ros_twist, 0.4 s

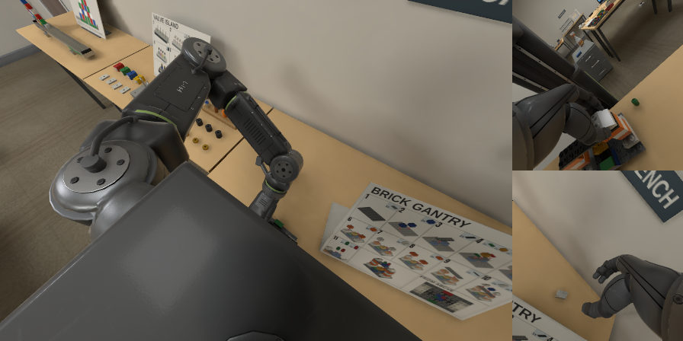R 511 -310 1126, 0 0 -100, 98 18 0, 44, tips 13 11 104, 20 67 105, 6 67 105, -8 34 55, -18 33 50. L 215 119 899, 0 -1 -100, 100 -3 0, 26, tips 13 -18 105, 20 -57 105, 5 -57 105, -9 -35 47, -18 -35 43. Base. Camera 105 39 1424, 38 29 -88, 61 -79 0

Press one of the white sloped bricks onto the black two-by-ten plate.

right_twist: {linear: {x: 0.000, y: 0.000, z: 0.000}, angular: {x: 0.00, y: 0.00, z: 0.00}}
right_gripper: {position: 0.044}
right_thumb: {thumb_x: 0.000, thumb_y: 0.000, thumb_z: 0.000}
right_index: {index_x: 0.000, index_y: 0.000, index_z: 0.000}
right_middle: {middle_x: 0.000, middle_y: 0.000, middle_z: 0.000}
right_ring: {ring_x: 0.000, ring_y: 0.000, ring_z: 0.000}
right_little: {little_x: 0.000, little_y: 0.000, little_z: 0.000}
left_twist: {linear: {x: -0.005, y: -0.004, z: -0.015}, angular: {x: 0.03, y: -0.01, z: -0.02}}
left_gripper: {position: 0.011}
left_thumb: {thumb_x: 0.000, thumb_y: 0.000, thumb_z: 0.000}
left_index: {index_x: 0.000, index_y: 0.000, index_z: 0.000}
left_middle: {middle_x: 0.000, middle_y: 0.000, middle_z: 0.000}
left_ring: {ring_x: 0.000, ring_y: 0.000, ring_z: 0.000}
left_little: {little_x: 0.000, little_y: 0.000, little_z: 0.000}
cmd_vel: {linear: {x: 0.000, y: 0.000}, angular: {z: 0.000}}
